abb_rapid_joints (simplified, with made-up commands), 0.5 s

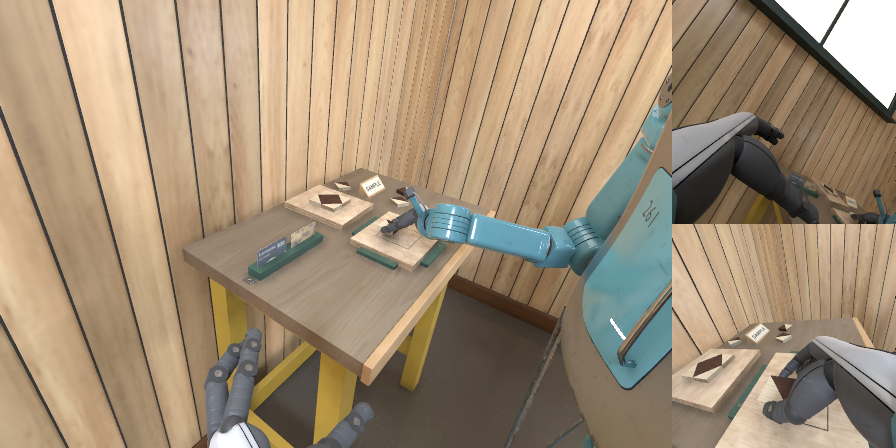R joints 4 12 -18 105 -47 -86 140, 468 -343 52, 76 -19 -62, -25 -97 0, 25, tips 15 18 125, 15 71 125, 6 45 63. L joints 0 59 -19 98 -6 40 128, 426 243 199, 6 -99 -12, -95 -2 -32, 96, tips 15 12 123, 21 -106 124, 4 -106 125. Torso joints 385. Base. Camera 344 433 476, 29 -82 -49, -93 -37 8
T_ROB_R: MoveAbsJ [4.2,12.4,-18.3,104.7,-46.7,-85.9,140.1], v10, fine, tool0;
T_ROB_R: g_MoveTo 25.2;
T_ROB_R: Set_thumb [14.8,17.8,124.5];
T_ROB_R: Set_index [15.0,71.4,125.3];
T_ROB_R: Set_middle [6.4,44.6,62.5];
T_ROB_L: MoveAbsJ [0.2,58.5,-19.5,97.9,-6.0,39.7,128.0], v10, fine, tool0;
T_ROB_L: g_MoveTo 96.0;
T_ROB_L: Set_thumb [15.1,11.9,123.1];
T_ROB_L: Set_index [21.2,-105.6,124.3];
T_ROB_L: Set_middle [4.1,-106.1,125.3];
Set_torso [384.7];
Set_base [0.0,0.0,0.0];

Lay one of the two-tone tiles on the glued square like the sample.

T_ROB_R: MoveAbsJ [3.9,12.2,-18.1,100.9,-47.2,-83.1,142.9], v40, fine, tool0;
T_ROB_R: g_MoveTo 9.7;
T_ROB_R: Set_thumb [15.3,29.0,123.1];
T_ROB_R: Set_index [16.2,60.4,123.2];
Set_base [-0.1,-0.2,0.0];
